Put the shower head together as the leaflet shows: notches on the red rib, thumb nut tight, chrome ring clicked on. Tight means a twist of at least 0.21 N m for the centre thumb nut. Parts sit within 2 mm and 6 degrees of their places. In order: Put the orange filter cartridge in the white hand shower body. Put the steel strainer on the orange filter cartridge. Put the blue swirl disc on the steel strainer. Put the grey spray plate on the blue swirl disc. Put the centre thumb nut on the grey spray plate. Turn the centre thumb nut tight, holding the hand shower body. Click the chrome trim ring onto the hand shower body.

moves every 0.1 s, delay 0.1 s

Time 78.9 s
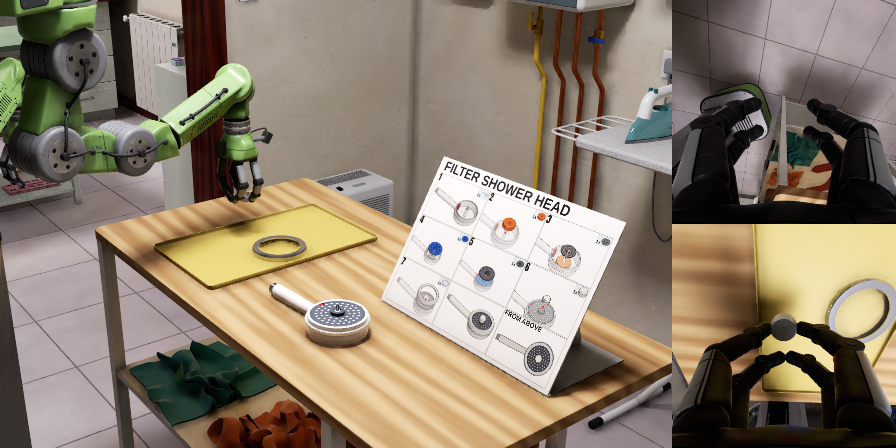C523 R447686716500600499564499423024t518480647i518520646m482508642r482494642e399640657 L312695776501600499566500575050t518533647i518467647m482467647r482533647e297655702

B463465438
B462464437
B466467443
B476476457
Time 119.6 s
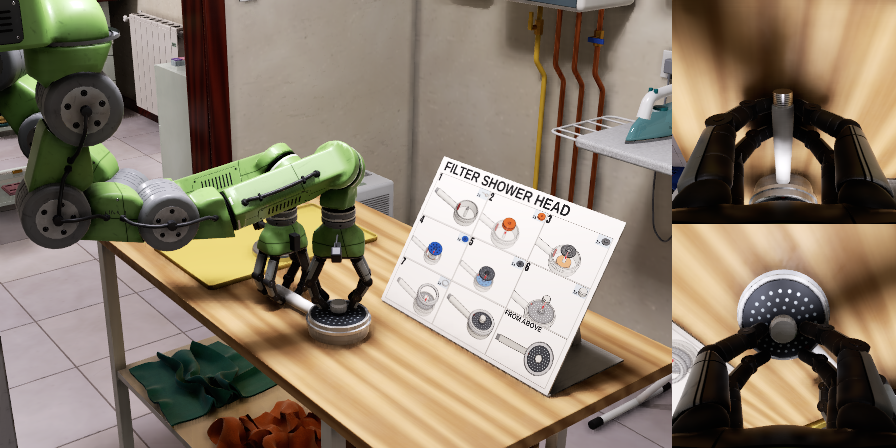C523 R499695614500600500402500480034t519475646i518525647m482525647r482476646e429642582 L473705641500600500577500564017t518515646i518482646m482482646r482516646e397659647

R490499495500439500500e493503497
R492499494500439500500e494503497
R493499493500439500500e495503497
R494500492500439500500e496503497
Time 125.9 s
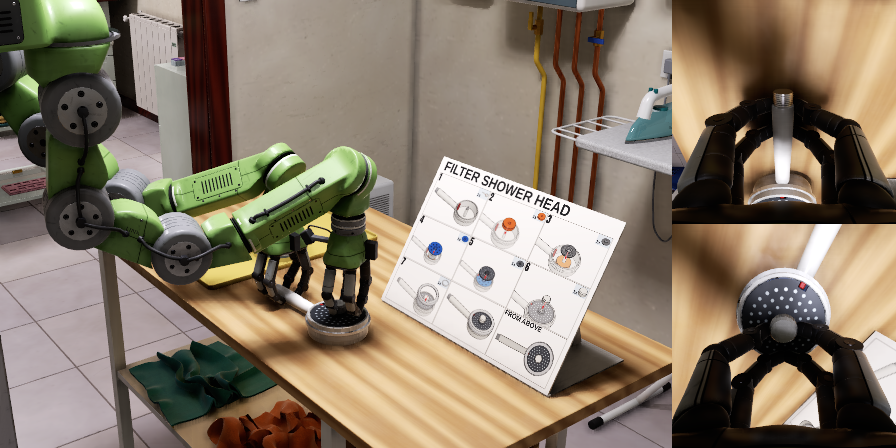C523 R503696607500600500558500581022t518481645i518519646m482505644r482495645e434656582 L473705641500600500577500563017t518515646i518482646m482482646r482516646e397659647

R493499495500545500500e496500498
R494499497500535500500e497499498
R495499499500530500500e496497499 Le501499500
R494499499500529500500e497499499
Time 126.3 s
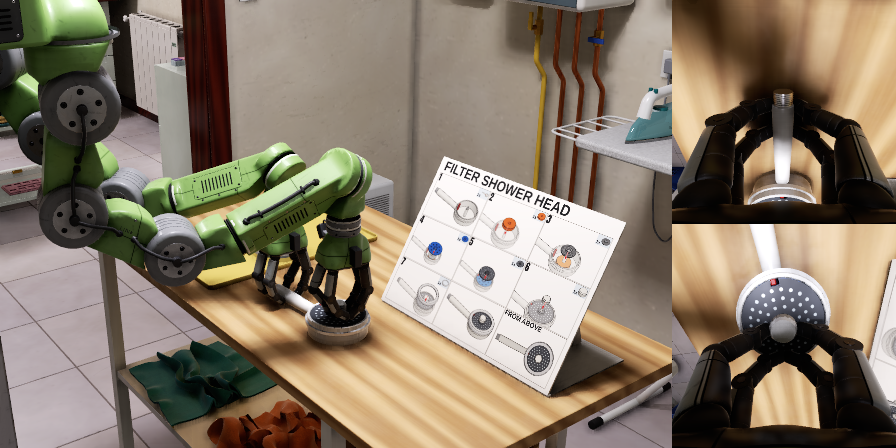C523 R501696605500600500592500539022t518481646i518519646m482505644r482495645e431656580 L473705641500600500577500563017t518515646i518482646m482482646r482516646e397659647

R494499499500528500500e498501499
R495499500500527500500e498501500
R496498500499521500500e499500500
R497498500500514500500e500500500 Lt501470483r500468484
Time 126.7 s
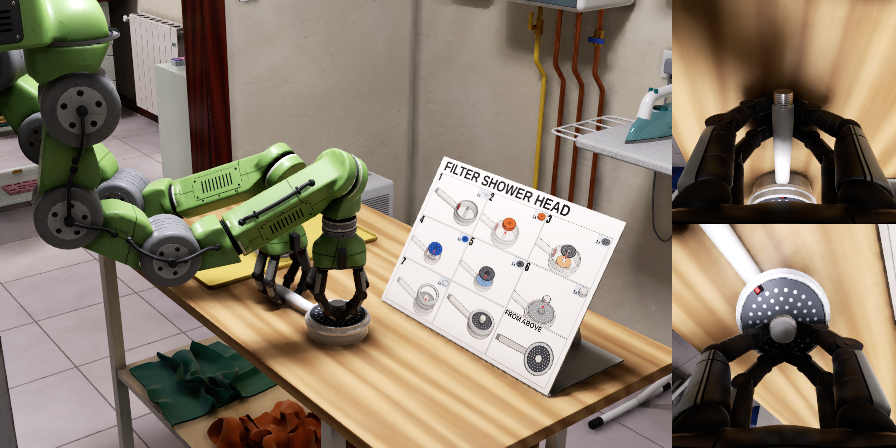C523 R499695605500600500600500505022t518481646i518519646m482505644r482495645e430656580 L473705641500600500577500563017t518515646i518482646m482482646r482516646e397659647

R497499501500510500500
R498499501500510500500
R497499501500510500500
R497499500500509499500
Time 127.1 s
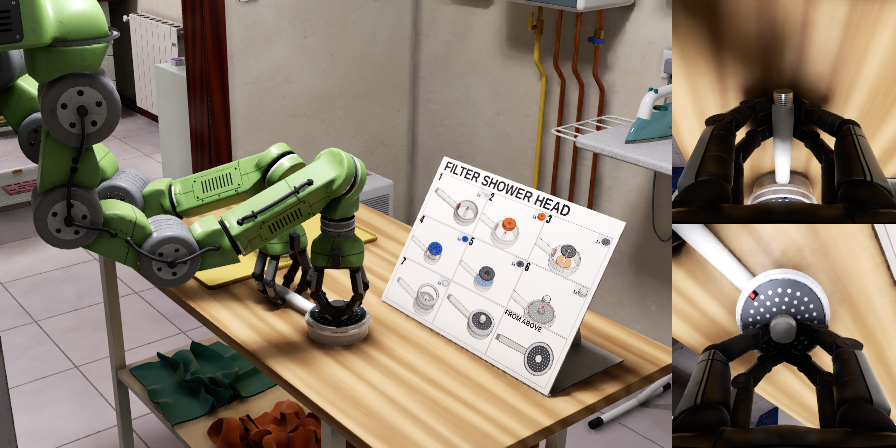C523 R499695605500600500600500491022t518481645i518519646m482505644r482495645e430656580 L473705641500600500577500563017t519515646i518482646m482482646r482516646e397659647

R498499500500506500500
R499499500500503500500
hold
hold
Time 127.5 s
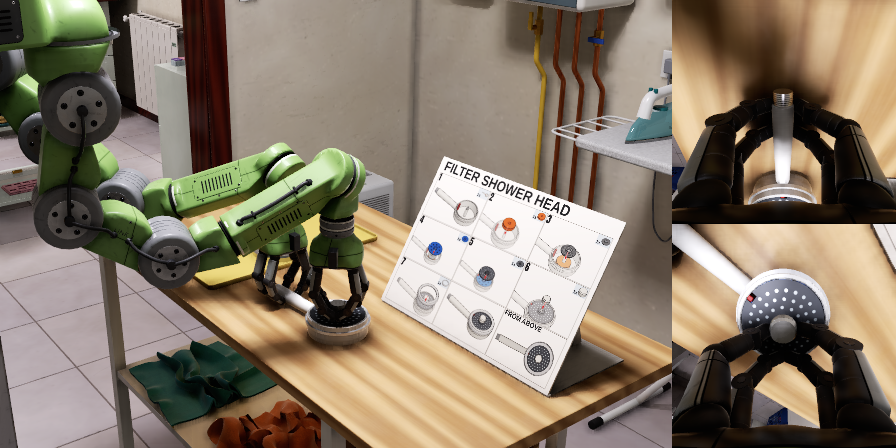C523 R499696605500600500599500486022t518481646i518519646m482505644r482495645e430657580 L473705641500600500577500563017t519515646i518482646m482482646r482516646e397659647

hold
R498499500500505500500
R498499501500509500500
R497499501500510500500
R497499501500510500500
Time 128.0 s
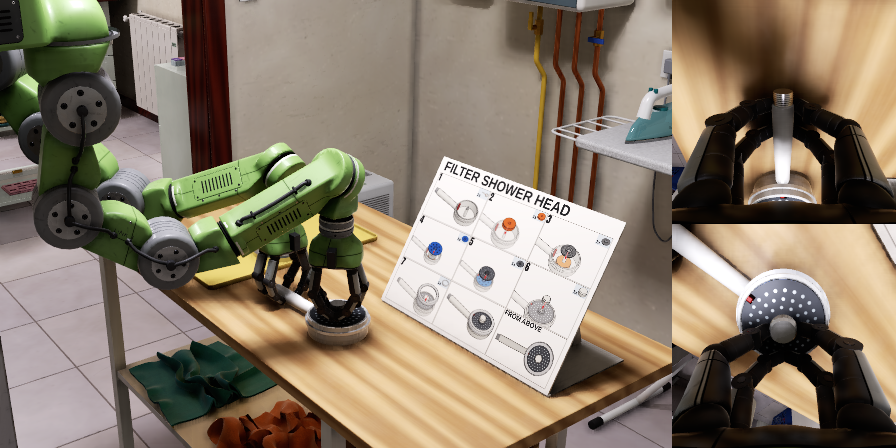C523 R498696605500600500598500479022t518481646i518519646m482505644r482495645e429657580 L473705641500600500577500563017t519515646i518482646m482482646r482516646e397659647

R498499500500507500500
Ri499458474
hold
Ri499458474
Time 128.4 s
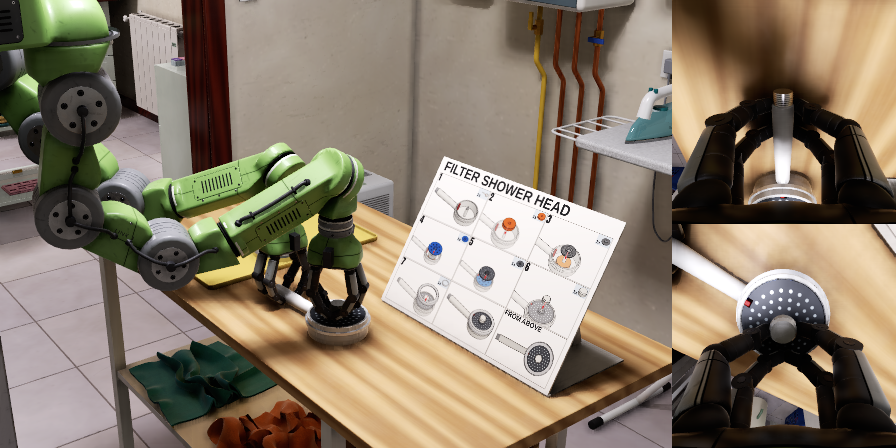C523 R498696605500600500596500473022t518481646i518519646m482505644r482495645e429658580 L473705641500600500577500563017t519515646i518482646m482482646r482516646e397659647

Ri499458474
Ri499458474
Ri498458474
Ri498458474
R498499500500502500500i498458474
R498499500500505500500i498458474
R498499501500509500500i498458474
R497498501500511499500i498458474
R497499501499510499500i498458474
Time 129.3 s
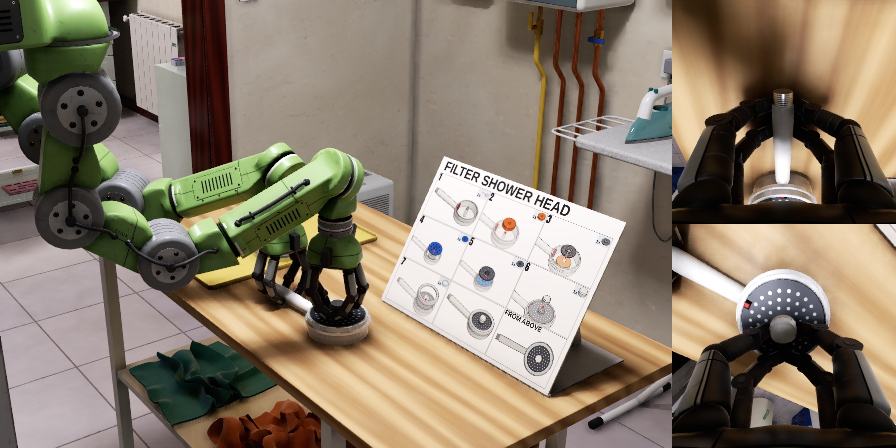C523 R498695605500600500593500464022t517481645i518519646m482505644r482495645e429658580 L473705641500600500577500563017t519515646i518482646m482482646r482516646e397659647

R498499501499507500500i498458474
Ri498458474
Ri498458474
Ri498458474
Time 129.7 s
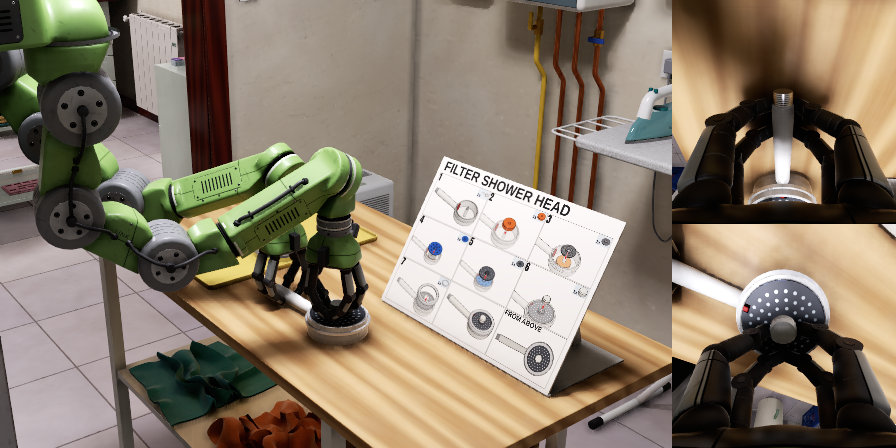C523 R497695605500600500592500460022t517481646i518519646m482505644r482495645e429658580 L473705641500600499577500563017t519515646i518482646m482482646r482516646e397659647

Ri497458474
Ri497458474
Ri497458474
Ri497458474
Rt501523490i498466482m500470480r500530480 Lt500477489i500531484m500529487r500475489
Rt500508498i499487496m500489495r500511495 Lt500492497i500512496m500511497r500491497
Rt500499500i500500501m500501500r500499500 Lt500501500i500500501m500499500r500500501
Rt500499500i500501500 Lt500501500i500499500r500501500
Rt501499499i500502499m500501499r500499499 Lt500501500i500499500m500499500r500501500
Rt500499499i500502499m500501499r500499499 Lt500501499i500498499m500499499r500502499
Rt501495500i500505500m500507500r500493500 Lt500505499i500495499m500495499r500507499
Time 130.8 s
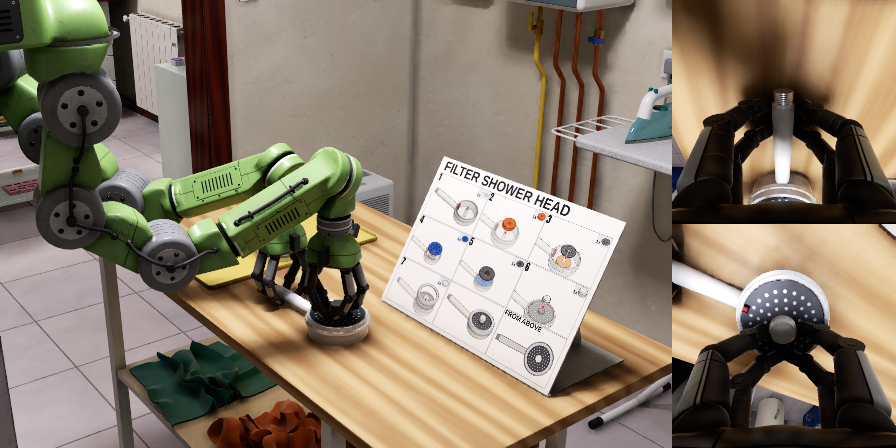C523 R497695605500600500591500459028t517477646i518521646m482507645r482493645e429658580 L473705641500600500577500564023t519518646i518479647m482480647r482519647e397659647

Rt501487500i500511500m500519501r500481501 Lt500513500i500488500m500488500r500513500
Rt501483501i500516501m500526502r500474502 Lt500518500i500484500m500484500r500517499
Rt501481500i500519500m500528501r500472501 L499499500t500516501i500485501m500485501r500515500
Rt500482500i500519500m500525500r500475500 Li500491500
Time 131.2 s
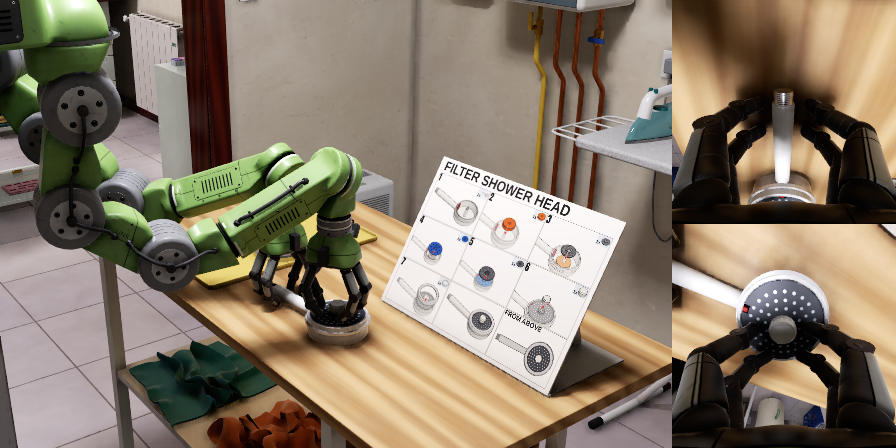C523 R498695605500600500591500459059t518461646i518536647m482530646r482470647e429658580 L473705641500600500577500564054t519535646i518465646m482466647r482534646e397659647

Rt500482500i500519500m500522500r500478500 Lm500495500
Rt500482500i500519500m500520500r500480500
Rt500485501i500519500m500520500r500480500
Rt500486501i500518500m500518500r500482500
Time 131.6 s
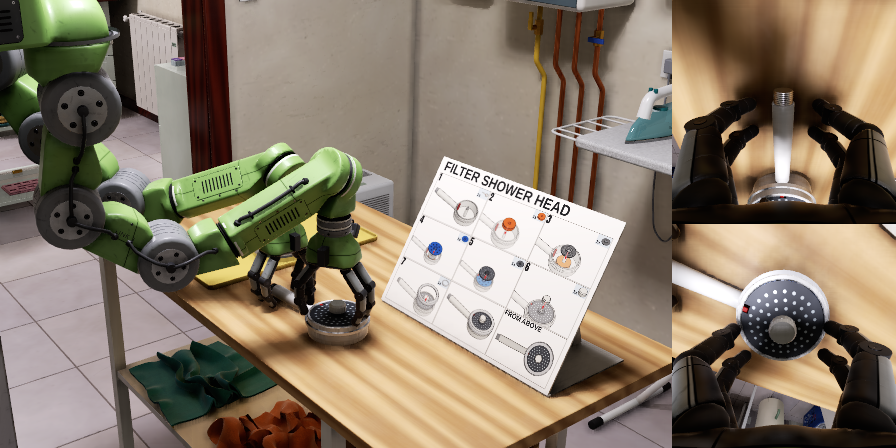C523 R498695605500600500591500459104t518439647i518558647m482556647r482444647e429658580 L473705641500600500577500564062t519539647i518461646m482461647r482538647e397659647

Rt500490500i500511500
Ri500504500
Rt500500499
Rt500503500
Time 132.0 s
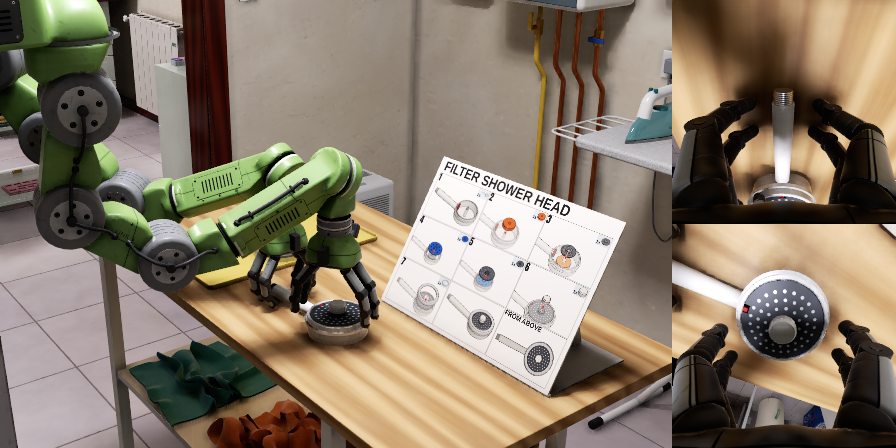C523 R498695605500600500591500459123t518429647i518569647m482568647r482432647e429658580 L473705641500600500577500564062t519539647i518461646m482461647r482538647e397659647

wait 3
R499498500
hold
hold
R498499500 L499498500
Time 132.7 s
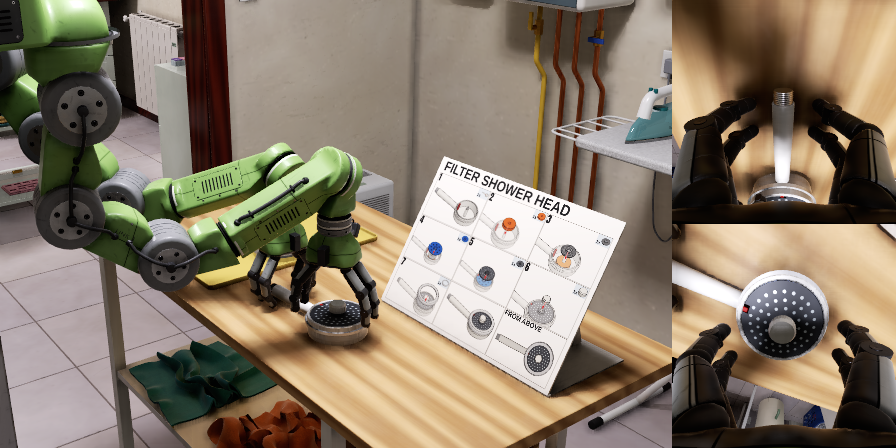C523 R498695605500600500591500459120t518432647i518568647m482568647r482432647e429658580 L473705641500600500577500564062t519539647i518461646m482461647r482538647e397659647

L499497500
L499493500
R499498500 L498488500
R499494500 L498478500
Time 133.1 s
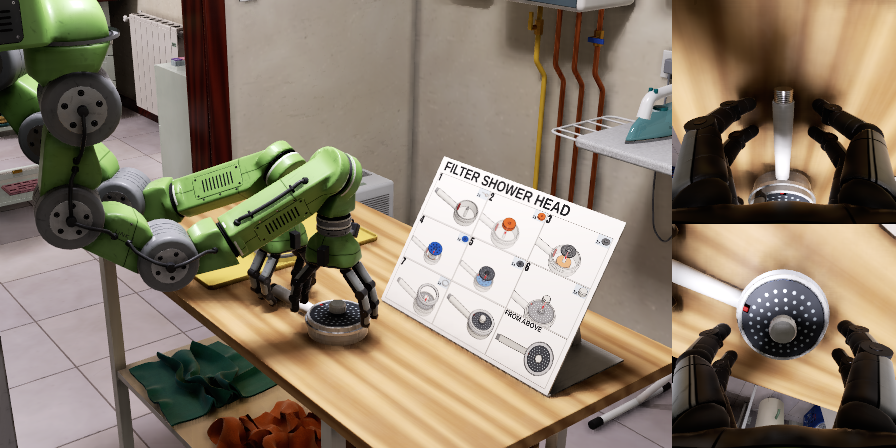C523 R497695605500600500591500459120t518432647i518568647m482568647r482432647e429658580 L473703641500600500577500564062t519539647i518461646m482461647r482538647e398658647

R499490500 L497471502
R499487500 L491469506
R498486500 L483472511
R498485500 L475477517
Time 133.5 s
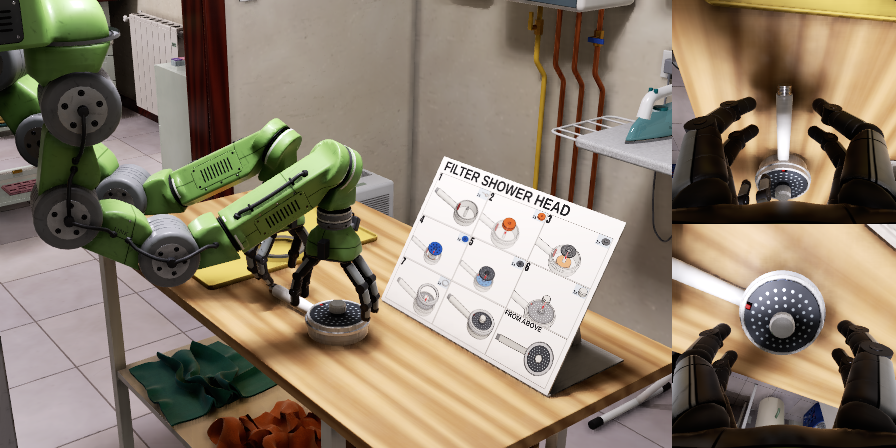C523 R498691605500600500591500459120t518432647i518568647m482568647r482432647e430655580 L470691643501600500577499564062t519539647i518461646m482461647r482539647e397656647

R498484501 L464486524
R499486501 L456493529
R498492500 L454497530
L455498530
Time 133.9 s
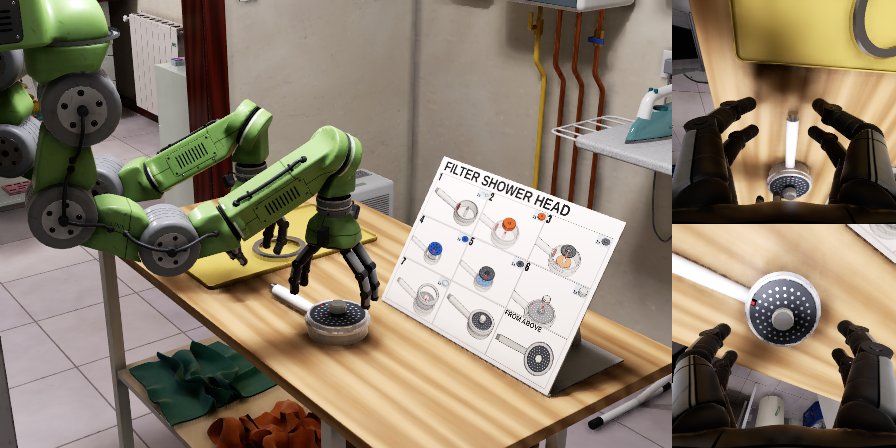C523 R497686605500600500591500459120t518432647i518568647m482568647r482432647e430651580 L454687653501600499577499564062t519539647i518461646m482461647r482539647e382653652

L456498530
L455498531
L455498531
L457498529
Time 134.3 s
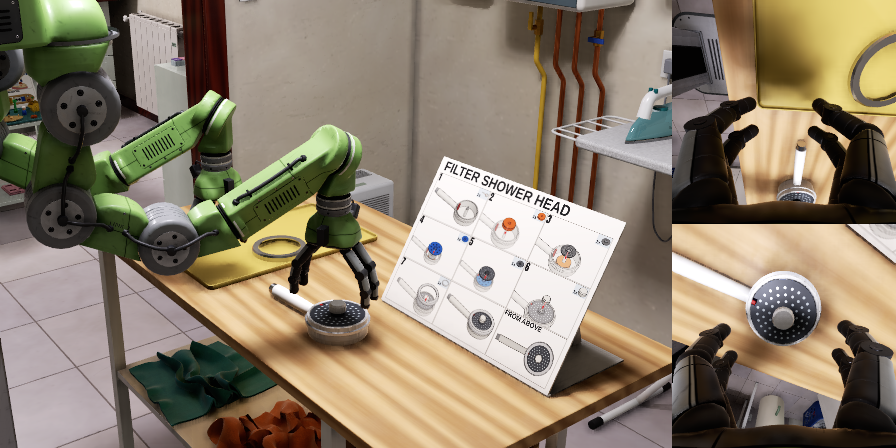C523 R497686605500600500591500459120t518432647i518568647m482568647r482432647e430651580 L437686665501600499577499564062t519539647i518461646m482461647r482539647e365652654

L461498526
L467498522
L475499517
L484499511
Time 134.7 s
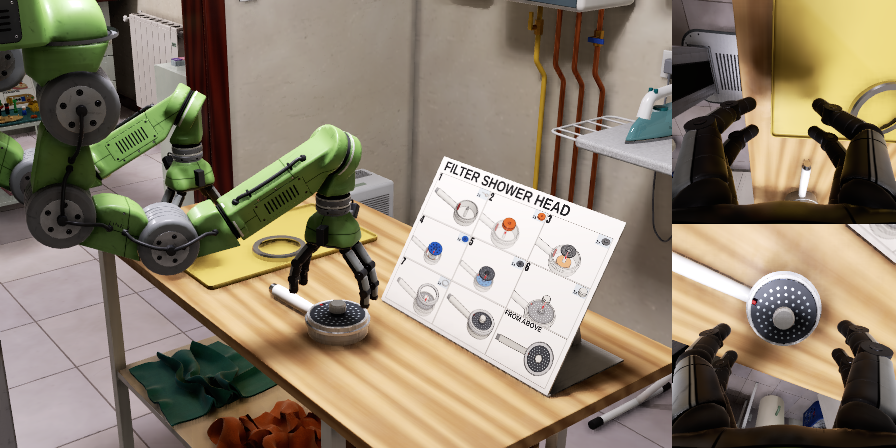C523 R497686605500600500591500459120t518432647i518568647m482568647r482432647e430651580 L423685674501600499577499564062t519539647i518461646m482461647r482539647e354651653

L491500505
hold
hold
hold
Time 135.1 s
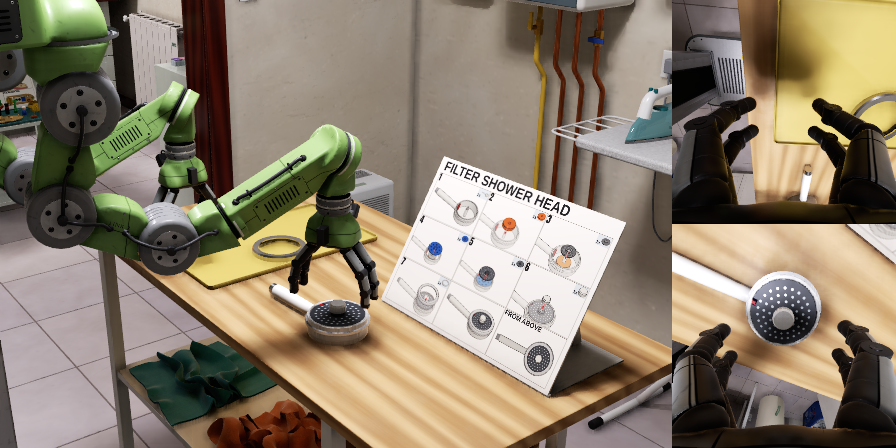C523 R497686605500600500591500459120t518432647i518568647m482568647r482432647e430651580 L421685676500600500577500564062t519539647i518461646m482461647r482539647e353650653

hold
B500501501
B499507510
L499500500 B497518525
B495527537
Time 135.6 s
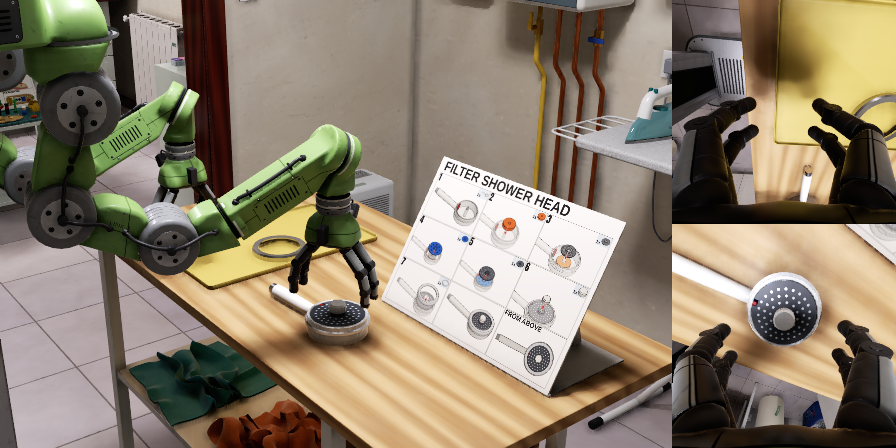C523 R497686608500600500592500460120t518432647i518568647m482568647r482432647e428651585 L419685677500600500576500565062t519539647i518461646m482461647r482539647e349650655

B495528538
B497519525
B501512516
R505502494 B505514520
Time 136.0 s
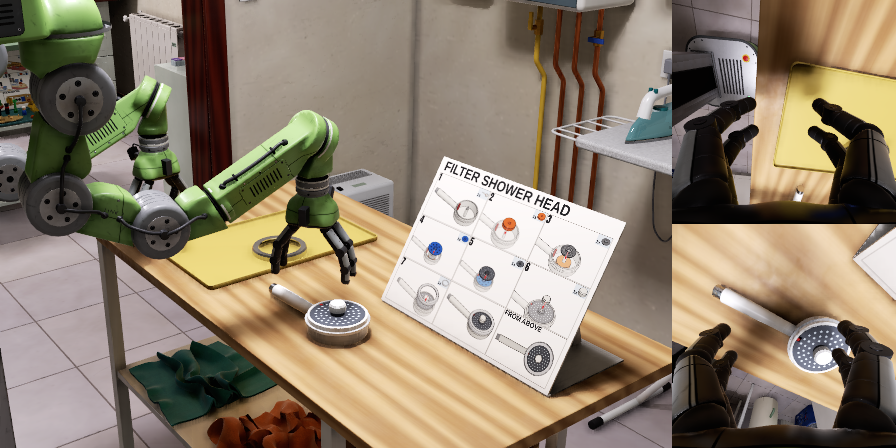C523 R486685629501600499595499469120t518432647i518568647m482568647r482432647e423651597 L403685691501600499570500571062t519539647i518461646m482461647r482539647e339650660

B509522533
B510526539
B509521531
hold
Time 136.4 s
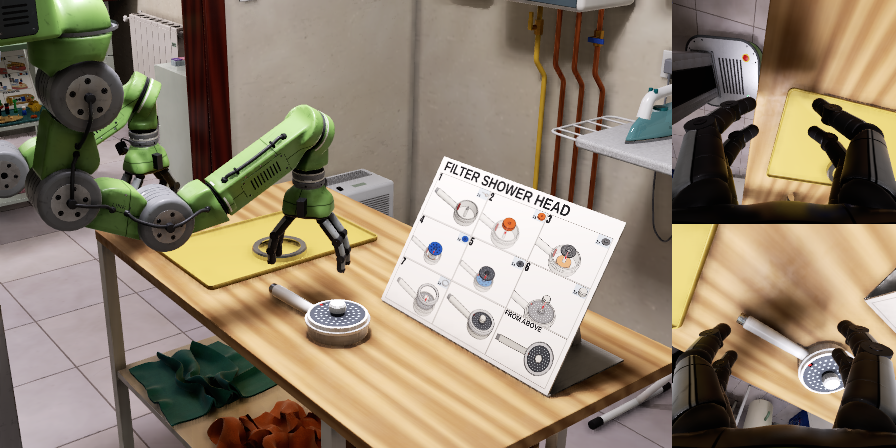C523 R483686648499600500597501477120t518432647i518568647m482568647r482432647e420651612 L395685702500600500564500577062t519539647i518461646m482461647r482539647e330650668

hold
hold
hold
hold
